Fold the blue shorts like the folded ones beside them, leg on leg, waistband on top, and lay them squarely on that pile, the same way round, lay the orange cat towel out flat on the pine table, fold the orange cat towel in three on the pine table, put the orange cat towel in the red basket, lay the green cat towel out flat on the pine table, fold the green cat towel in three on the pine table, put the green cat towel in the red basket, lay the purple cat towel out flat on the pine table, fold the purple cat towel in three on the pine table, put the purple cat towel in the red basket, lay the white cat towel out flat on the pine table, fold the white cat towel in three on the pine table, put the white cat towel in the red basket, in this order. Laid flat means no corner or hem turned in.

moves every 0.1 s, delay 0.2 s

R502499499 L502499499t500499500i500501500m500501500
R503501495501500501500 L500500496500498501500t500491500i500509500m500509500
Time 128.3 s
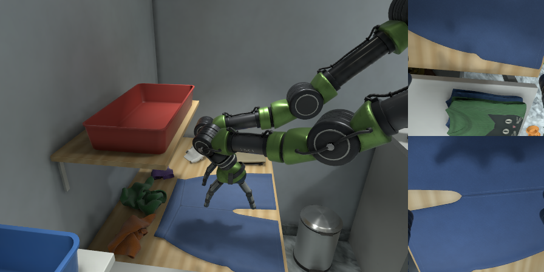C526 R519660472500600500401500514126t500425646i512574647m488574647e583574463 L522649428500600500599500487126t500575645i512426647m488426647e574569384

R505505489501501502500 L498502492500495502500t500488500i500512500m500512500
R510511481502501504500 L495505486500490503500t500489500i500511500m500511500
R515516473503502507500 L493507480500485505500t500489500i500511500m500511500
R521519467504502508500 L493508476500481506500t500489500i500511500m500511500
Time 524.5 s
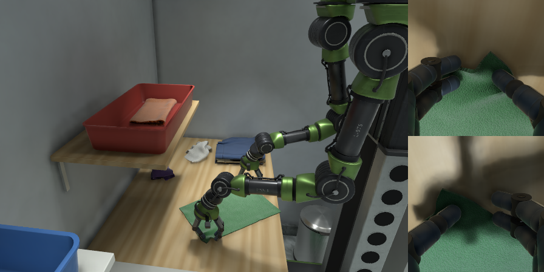C526 R559701526512599499596488474031t500476645i512524647m488524647e651616528 L504701446511599498401511504031t500525645i512477647m488477647e594621420

R523501478 L475500522500502500500
R521502476499499499500 L476500523500502500500
R520502475499499499500t500501501 L477500524t500503501
R519501474 L478500526501501500500
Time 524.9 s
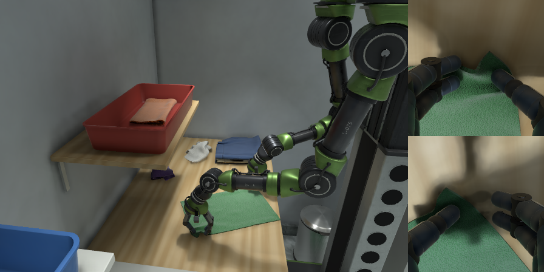C526 R566701520512599499596488475032t500475645i512524647m488524647e655614533 L496701453511599498401511506031t500524645i512477647m488477647e586620423

R518501474499499499500 L480500527501502500500
R515502475 L483500526t500503501
R512502476499499499500 L486501523
R510501480 L490500518500501500500
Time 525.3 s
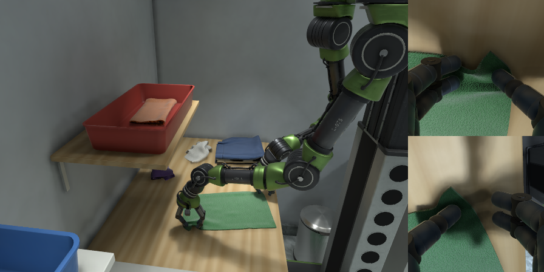C526 R572701512512599498596488476031t500476646i512524647m488524647e655613543 L488701461511599498401511507031t500525646i512477647m488477647e576617428

R507501484t500499500 L493500514
R505501490
Lt500502501
hold
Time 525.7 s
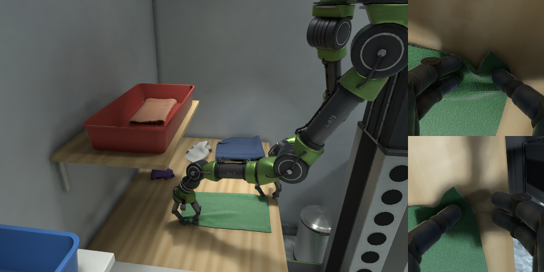C526 R575701506512599498597488477031t500476646i512524647m488524647e651613549 L484701468511599498401511508031t500525646i512477647m488477647e569614433

R501501499500499500500
R501501499t500499500 Lt500502500
hold
hold
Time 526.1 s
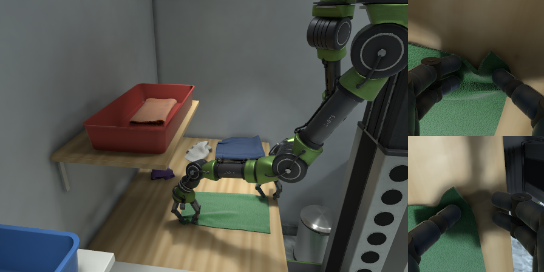C526 R575701505512599498597488478031t500476645i512524647m488524647e650613550 L484701468511599498401511508032t500525646i512477647m488477647e568614433

R500492499 L501497499t500501500
R496482500 L501492499
R483476502 L501488499
R467476504500500501500 L501487499t500499500
R455481506 L501489500500500501500
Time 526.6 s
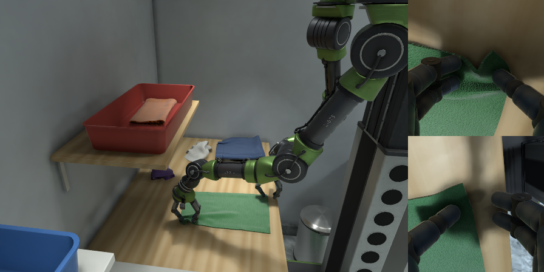C526 R574698505512599498597488478032t500475645i512524647m488524647e651613549 L484700468511599498401511508032t500526646i512477647m488477647e569614433

R448486508501500502500t500501500 L500492500
R445491509 L499494500501501501500
R444493509501500502500 L499495500501501501500
R445495509 L500495500
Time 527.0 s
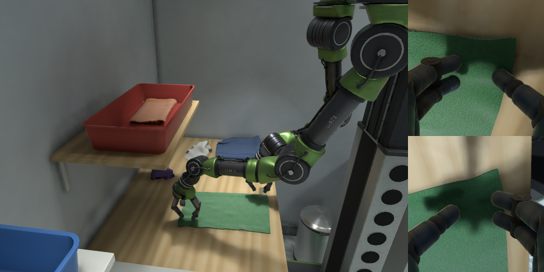C526 R559691507511599498597489478031t500475645i512524647m488524647e645617537 L484696468510599498401510509031t500525646i512477647m488477647e571615432

R445496509500500502500 L500495500500500501500
R445497508 L500495500500500501500
R445498508500500502500 L499495500
R444499507501500502500 L498495500500500501500
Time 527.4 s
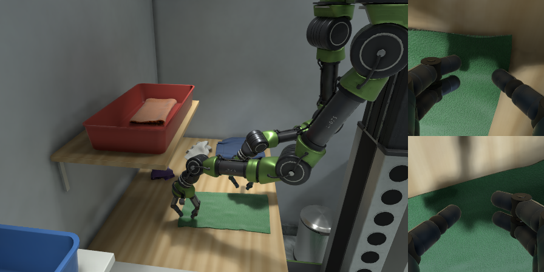C526 R539690510510600498597490478031t500476645i512524647m488524647e632621529 L483695468509600499401509509031t500525646i512477647m488477647e571615432

R444500506 L497496500500501501500
R444500505501499502500 L497496500500501502500
R444501504 L497497500
R445502503500499502500 L497497500
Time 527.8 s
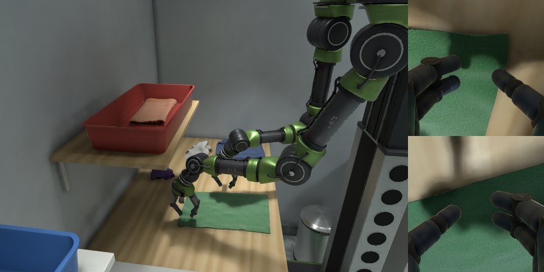C526 R522690512509600499597491478031t500476645i512524647m488524647e619622526 L483693468508600499401508510031t500525646i512477647m488477647e571615432

R445502502 L497497500500500501500
R449502502500500502500 L497498500
R455502502 L497498501501500501500
R465503501 L498499501
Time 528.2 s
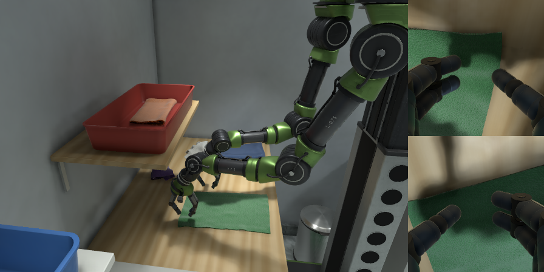C526 R503691513507600499597493479031t500476645i512524647m488524647e601620523 L481692469507600499401507510031t500525646i512477647m488477647e571615432

R474502501 L499499500
R486501501 L500499500
hold
R500500500500500501500
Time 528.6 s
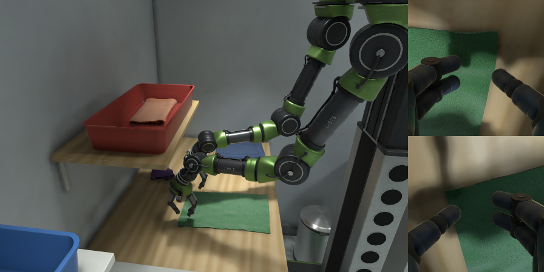C526 R489692514507600499597493479031t500476645i512524647m488524647e587616522 L480692469506600500401506510031t500525646i512477647m488477647e570615432

hold
hold
hold
hold
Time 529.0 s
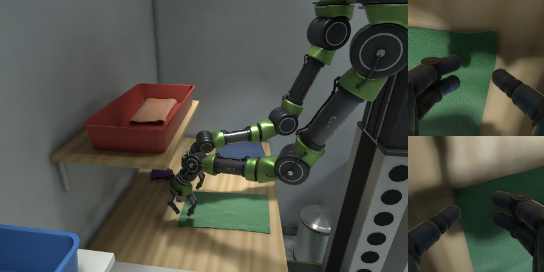C526 R487692514506600499598494479031t500476645i512524647m488524647e585616522 L480692469506600500401506510031t500525646i512477647m488477647e570615432

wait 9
R498500499500499500500 L499500497
R495501498 L496502495
R490504496500498499500 L493504492499500499500
R488507496500497498500 L491507490
R490511496500497498500 L493511491499500498500
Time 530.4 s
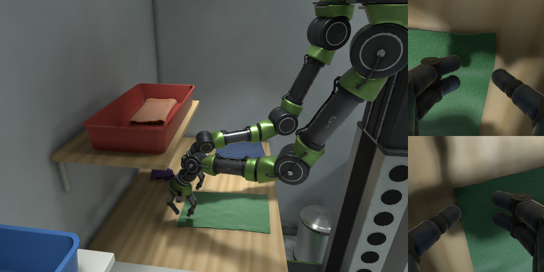C526 R487693514506600499598494479031t500476645i512524647m488524647e584615521 L479693468506600500401506510031t500525646i512477647m488477647e570614432

R493514498500498498500 L496515493
R497515499 L498515497500501499500
R500513500500499500500 L500514498
R501511500 L501511499
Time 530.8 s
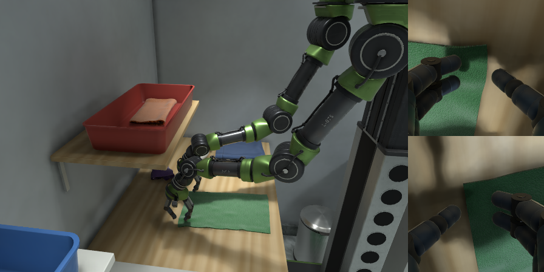C526 R483696512508600499598492482031t500476645i512524647m488524647e578613521 L476696465508600499401508510031t500525646i512477647m488477647e566613432

R501508500 L501508500
hold
hold
hold
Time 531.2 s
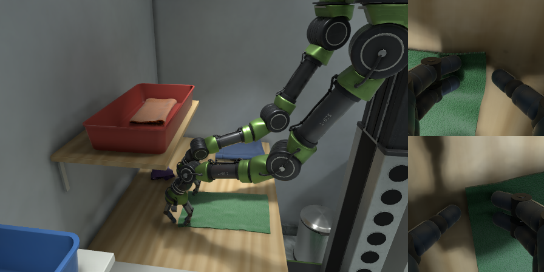C526 R483701512509600499598491483031t500476645i512524647m488524647e575611520 L476701465508600499401508511031t500525646i512477647m488477647e563611433

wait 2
L501500499
R501502500 L501501499
R501504500 L501503499
R501504500
R502504500t500499500
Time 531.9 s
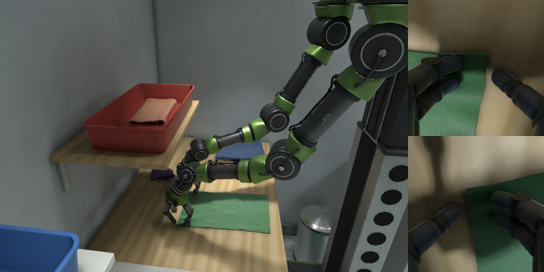C526 R483701512508600499598492483031t500476645i512524647m488524647e575611520 L476701465508600499401508511031t500525646i512477647m488477647e563611433

hold
Rt500498501 Lt500501500
hold
Rt500497501
Ri500499500m500499500
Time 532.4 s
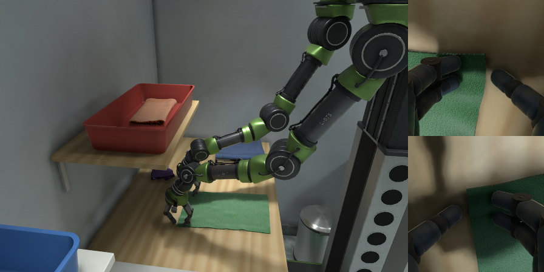C526 R482702512508600499598492483030t500477645i512524647m488524647e574611520 L476702465508600499401508511031t500524645i512477647m488476647e563611433

Rt500496501
hold
Lt500502501
R502503499t500503501i500495500m500495500 Lt500496500i500505500m500505500
R502502499
Rt500504501i500495500m500495500 Li500505500m500505500
Rt500505500i500495500m500495500 Lt500496500i500505500m500505500
Rt500505500i500495500m500495500 Lt500496500i500505500m500505500
Rt500506500i500495500m500495500 Lt500496500i500505500m500505500
